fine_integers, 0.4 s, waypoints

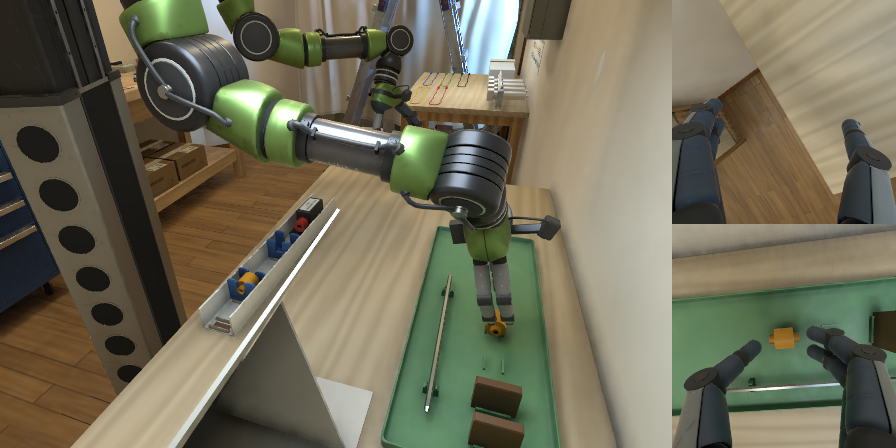R 583 -371 64, 27 -12 -96, -41 -91 0, 50, tips 0 -34 146, 12 33 147, -12 33 146. L 562 232 104, 29 -9 -95, -84 -49 -22, 126, tips 0 75 145, 12 -74 147, -12 -74 147. Base. Camera 324 -798 454, 6 86 -50, 100 -8 -2
58307,-37094,6419,29796,-6346,4429,4971,0,-3402,14582,1151,3267,14659,-1152,3291,14646,56226,23164,10429,-26098,15432,-4640,12610,0,7519,14542,1152,-7410,14652,-1151,-7410,14652,0,0,0

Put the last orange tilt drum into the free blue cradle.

58324,-37048,2604,29774,-6337,4438,4984,0,-3396,14586,1151,3340,14660,-1152,3290,14649,56246,23161,10418,-26095,15430,-4653,12610,0,7519,14542,1152,-7410,14652,-1151,-7410,14652,3,5,1
